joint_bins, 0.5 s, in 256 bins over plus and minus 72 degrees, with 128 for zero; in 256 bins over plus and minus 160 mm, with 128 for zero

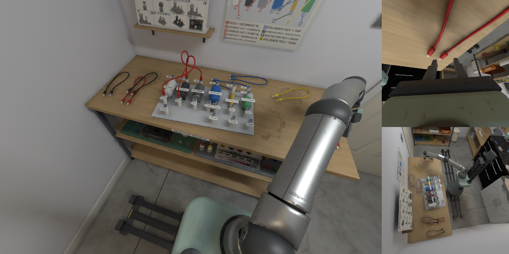R joints 14 65 -29 47 -4 88 -63, 577 -361 848, -48 -30 -82, 54 -84 0, 41. Torso joints 420. Base. Camera 2 174 1423, 56 19 -80, 32 -95 0

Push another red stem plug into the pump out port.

127 128 124 139 132 117 127 94 128 128 128 128
